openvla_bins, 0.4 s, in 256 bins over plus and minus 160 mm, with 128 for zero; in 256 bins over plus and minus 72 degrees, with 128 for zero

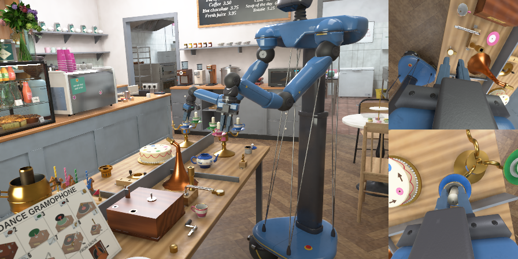R -63 -81 2421, -25 87 43, 55 -24 80, 22. L 142 -3 1486, -14 98 14, -93 -18 31, 18. Base. Camera 709, -5 -97 -23

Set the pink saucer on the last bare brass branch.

128 128 128 128 128 128 104 128 128 128 128 128 128 48 128 128 128
